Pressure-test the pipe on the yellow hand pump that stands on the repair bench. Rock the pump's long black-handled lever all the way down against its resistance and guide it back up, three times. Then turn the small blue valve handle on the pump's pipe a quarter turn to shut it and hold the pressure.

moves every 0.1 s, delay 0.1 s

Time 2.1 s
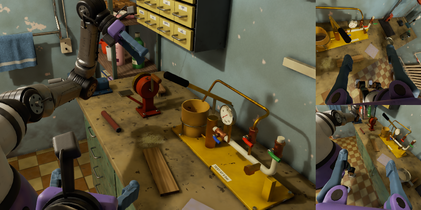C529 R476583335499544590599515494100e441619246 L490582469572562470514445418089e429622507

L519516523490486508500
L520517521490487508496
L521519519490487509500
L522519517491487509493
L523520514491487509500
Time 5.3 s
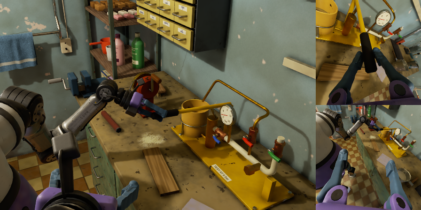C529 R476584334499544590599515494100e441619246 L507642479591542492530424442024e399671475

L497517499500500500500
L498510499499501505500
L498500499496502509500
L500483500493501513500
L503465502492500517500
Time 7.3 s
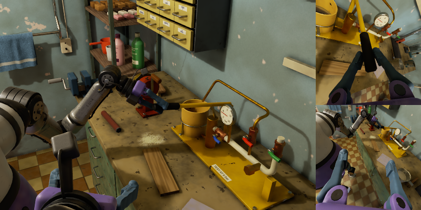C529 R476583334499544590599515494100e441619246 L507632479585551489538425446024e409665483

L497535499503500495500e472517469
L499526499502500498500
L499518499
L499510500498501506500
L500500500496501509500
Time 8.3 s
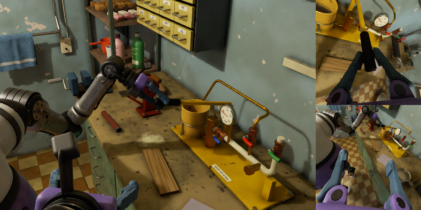C529 R476583334499544590599515494100e441619246 L509625480579560485547427450024e414659489

L518459508492500517500
L517468508493500514500
L513479506496500509500
L505497502499500502500
L496515497502500495500
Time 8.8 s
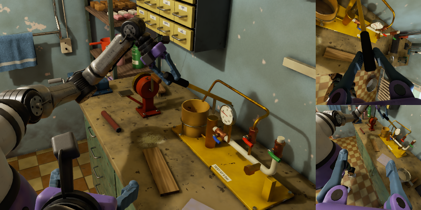C529 R476583334499544590599515494100e441619246 L516607483562576478564436458024e428625506

L489532493505500490500
L485546491507500486500
L485554491507501484500
L487557492507501485500
L491556494507500487500
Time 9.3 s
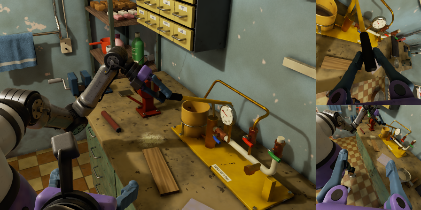C529 R476583334499544590599515494100e441619246 L509625480580558486544426449024e419653494

L494552496506500489500
L497545498505500492500
L499537499503500495500
L500528499501500498500
L500520500
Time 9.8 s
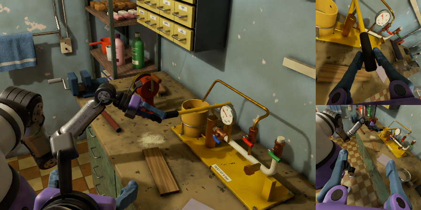C529 R476583334499544590599515494100e441619246 L506642479591540492528424441024e399674470

L501511500498501506500
L501501500496501510500
L503483501494500513500
L506466502492500517500e541463553
L510458504491500519500
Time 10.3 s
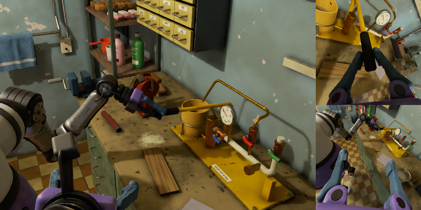C529 R476583334499544590599515494100e441619246 L506636479587549490536425445024e404671476

L513457506491501518500
L516460507492501517500
L518462508493500516500
L517470507494499513500
L513481506495500509500
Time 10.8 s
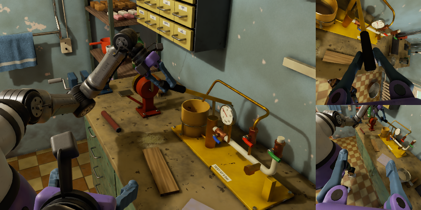C529 R476583335499544590599515494100e441619246 L513611482567572480559433456024e427638502

L509491504497500505500
L505498502
hold
hold
L503503501500499501534
hold
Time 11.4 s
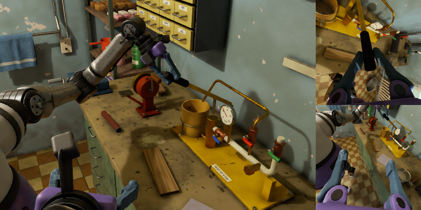C529 R476583334499544590599515494100e441619246 L515607483562575478563435458024e429625506

hold
hold
L498498500
L495493501
L490490505500500499500
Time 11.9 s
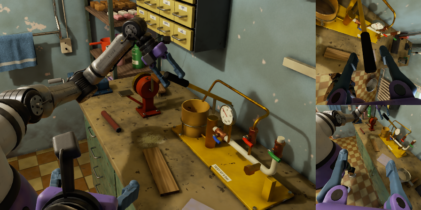C529 R476583335499544590599515494100e441619246 L516607484561576478564436458058e429624506

L482492516500498499500
L478500526499495498500e493518496
L483518528499493497500e480525496
L490536525500491497500e478534491
L498545517500491498500e481541485
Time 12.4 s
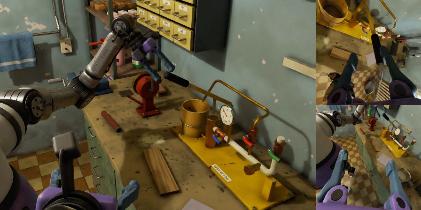C529 R476583335499544590599515494100e441619246 L508607493565573481564433463058e425632505

L505548508500491497500e484539482
L510548500500490497500
L514546493499490497500
L518543487499491497500
L523540482500491497492
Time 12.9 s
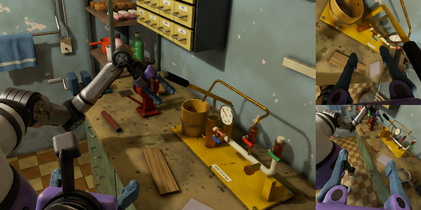C529 R476583335499544590599515494100e441619246 L511633496572569493566429476058e416652495

L527535479500491496500
L530532478500491496485
L533529479499491497500
L537525480499491497493
L540522481499491496500
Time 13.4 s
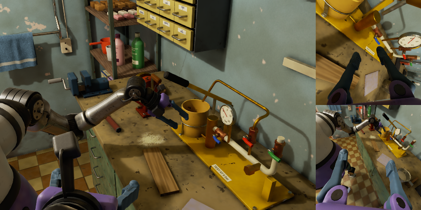C529 R476583335499544590599515494100e441619246 L526652485576565506565425488043e418661487

L541520483500491496497
L542517488500491497500
L540515493499491497500
L534514498499493497500e524499487
L527513502500495498500e515489505
